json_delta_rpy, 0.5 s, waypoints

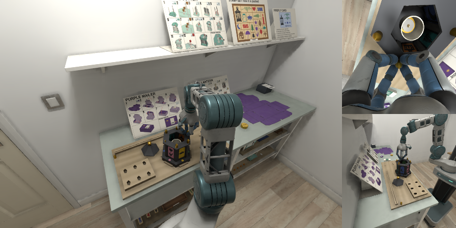R 422 -361 184, 7 -5 -100, 87 -48 9, 14, tips 0 -17 157, 16 0 157, 0 16 158, -17 0 157. Base. Camera 8 107 752, 63 -52 -58, -64 -77 0

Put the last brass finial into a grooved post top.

{"arm": {"position": {"x": 17.8, "y": 37.2, "z": 40.0}, "rotation": {"roll": -0.2, "pitch": -0.3, "yaw": -0.4}, "grip": 0.16, "thumb": {"thumb_x": 0.0, "thumb_y": -5.4, "thumb_z": 0.9}, "index": {"index_x": 5.5, "index_y": 0.0, "index_z": 0.1}, "middle": {"middle_x": 0.0, "middle_y": 5.6, "middle_z": -0.6}, "ring": {"ring_x": -5.5, "ring_y": 0.0, "ring_z": 0.0}}, "base": {"forward": 0.1, "left": 0.0, "turn_left": 0.0}}
